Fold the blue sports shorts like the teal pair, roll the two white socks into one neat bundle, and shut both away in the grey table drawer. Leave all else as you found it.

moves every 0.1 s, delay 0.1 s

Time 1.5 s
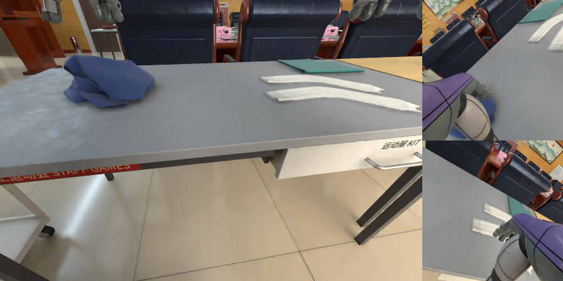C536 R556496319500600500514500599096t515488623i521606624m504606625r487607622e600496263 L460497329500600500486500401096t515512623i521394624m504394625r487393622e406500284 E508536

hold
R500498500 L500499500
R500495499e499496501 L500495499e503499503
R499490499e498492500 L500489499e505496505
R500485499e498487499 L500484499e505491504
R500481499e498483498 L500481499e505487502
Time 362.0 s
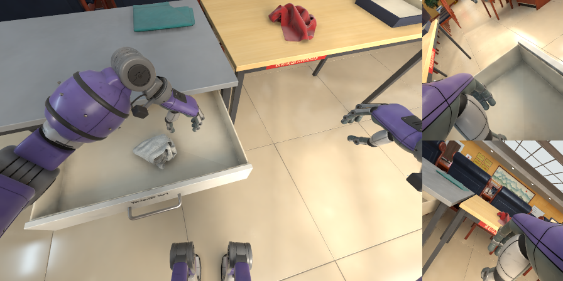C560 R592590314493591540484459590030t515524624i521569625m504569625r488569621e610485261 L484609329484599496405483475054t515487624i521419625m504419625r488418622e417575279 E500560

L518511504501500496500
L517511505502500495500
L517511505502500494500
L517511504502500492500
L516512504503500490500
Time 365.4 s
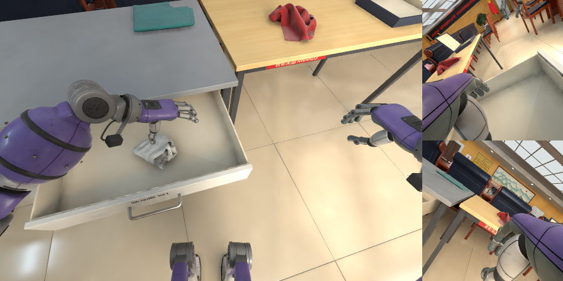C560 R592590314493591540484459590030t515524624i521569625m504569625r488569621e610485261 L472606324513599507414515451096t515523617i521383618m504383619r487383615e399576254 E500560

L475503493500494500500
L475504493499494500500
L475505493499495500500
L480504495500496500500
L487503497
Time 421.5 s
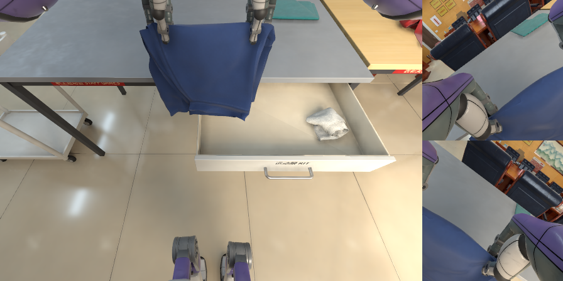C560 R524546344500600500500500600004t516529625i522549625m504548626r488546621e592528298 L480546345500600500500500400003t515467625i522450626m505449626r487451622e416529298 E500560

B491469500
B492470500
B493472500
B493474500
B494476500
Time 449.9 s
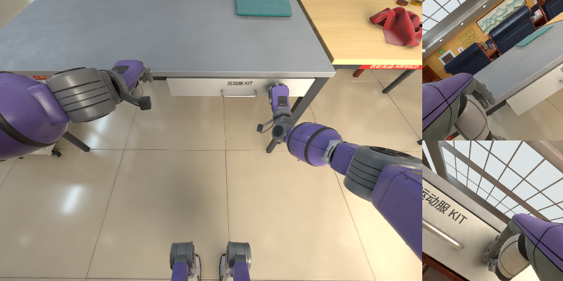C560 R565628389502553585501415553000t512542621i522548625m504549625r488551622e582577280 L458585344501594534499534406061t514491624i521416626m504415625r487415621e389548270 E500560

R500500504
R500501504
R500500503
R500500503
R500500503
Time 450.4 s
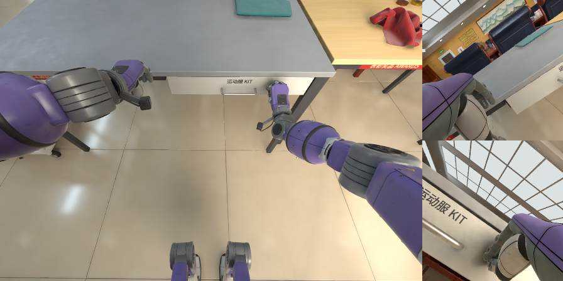C560 R565628391502553585501415553000t512542620i522548625m503550625r488551622e580577282 L458585344501594534499534406061t514491624i521416626m504415625r487415621e389548270 E500560

hold
R500501503t500501500
R500501504
R500501504
R500501505
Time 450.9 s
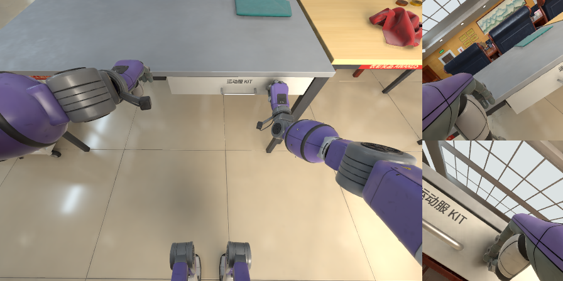C560 R565628391502553585501415553000t512541621i522547624m504548624r488551622e579577283 L458585344501594534499534406061t514491624i521416626m504415625r487415621e389548270 E500560

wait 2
R501501505 L500501501
R501501506t500501500
R501501507i501507502
R501501508i502507502m500502501
hold
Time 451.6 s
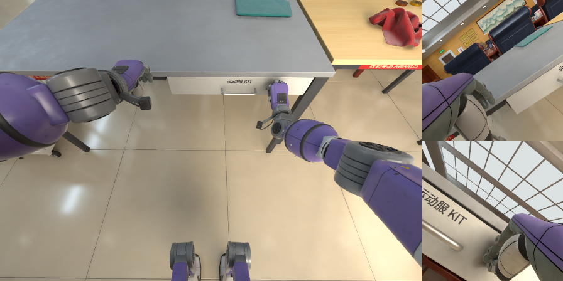C560 R565627392502552585501415552000t512540622i522545624m504547624r488551622e578577283 L458585344501594534499534406061t514491624i521416626m504415625r487415621e389548270 E500560

Ri502508503
R500502507i502509503m499504502
Rt501502499
R500502506t501501499i503510503r500501500
R500502502t500492501i504516505m498513504r499509501
R500502495t500476502i504531506m499529505r499518501
R500501485t500466501i504537504m498536503r500527500
R500498478t501473500i501537501m500533501e526497486
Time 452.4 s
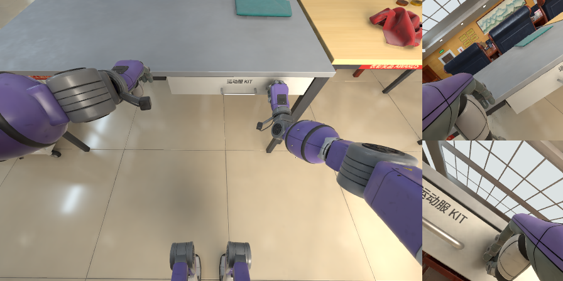C560 R565628388502553585501415553032t512519623i524564629m502569627r487568623e582577280 L458585344501594534499534406061t514491624i521416626m504415625r487415621e389548270 E500560

R500497474498500500500t501486499i499525496m500521497e529495484
R499497471496500500500t501497500i497513496m502506498r500508499
R499494472495500500500i498503497m501499499
R499491473495499500500t501502501i499500499
R500488474495499501500i499497500m500498500
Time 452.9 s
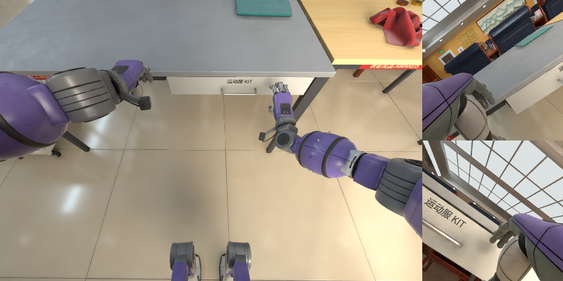C560 R564626374502558581501419558066t513507623i522588626m503586625r487584622e598574269 L458585344501594534499534406061t514491624i521416626m504415625r487415621e389548270 E500560

R500486476494500501500
R499486476493500500500
R499485476493500500500t501501500e521482489
R499485476492500500500
R499484477491500500500
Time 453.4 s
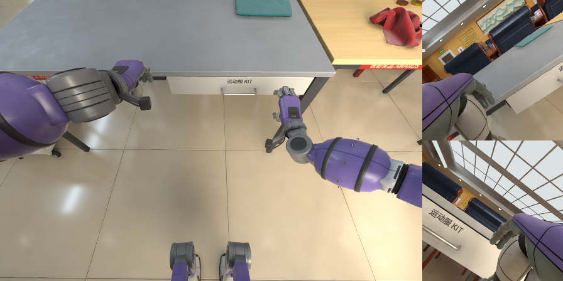C560 R564618360502568574502426568063t515508624i521585626m503585625r487584621e610565262 L458585344501594534499534406061t514491624i521416626m504415625r487415621e389548270 E500560

R499482478491500500500t500501501i500499500m501499500
R499482479491499500500
R499482480491499500500
R499480480491500500500
R499479481491500501500
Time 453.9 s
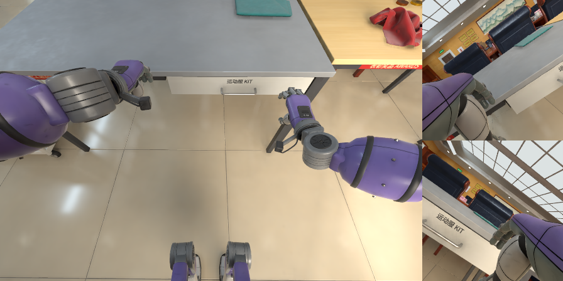C560 R563609348502579561501439579061t515509625i521584626m504584625r487584621e618555256 L458585344501594534499534406061t514491624i521416626m504415625r487415621e389548270 E500560

R499480482491500501500
R499483486493500500500
R500489491495500500500
R500494496
hold
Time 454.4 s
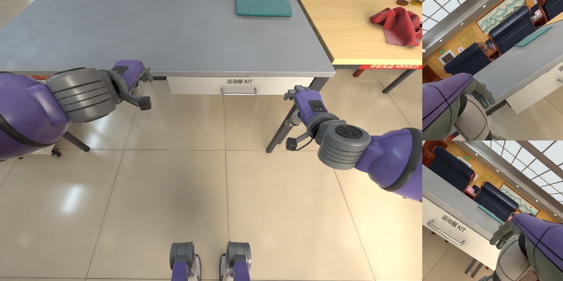C560 R563600340501587550502450587061t515509625i521584626m504584625r487584621e622548253 L458585344501594534499534406061t514491624i521416626m504415625r487415621e389548270 E500560

hold
hold
hold
hold
hold
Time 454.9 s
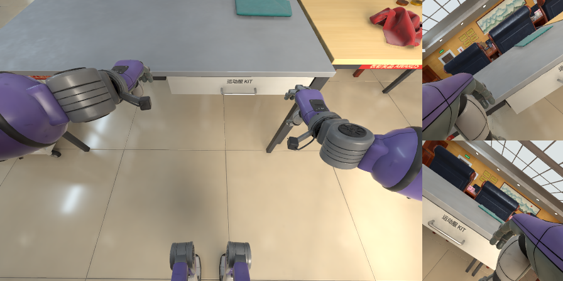C560 R563600340501587550502450587061t515509625i521584626m504584625r487584621e622548253 L458585344501594534499534406061t514491624i521416626m504415625r487415621e389548270 E500560

hold
hold
hold
hold
hold
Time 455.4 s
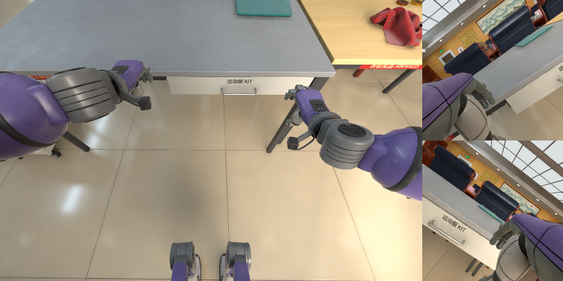C560 R563600340501587550502450587061t515509625i521584626m504584625r487584621e622548253 L458585344501594534499534406061t514491624i521416626m504415625r487415621e389548270 E500560

done
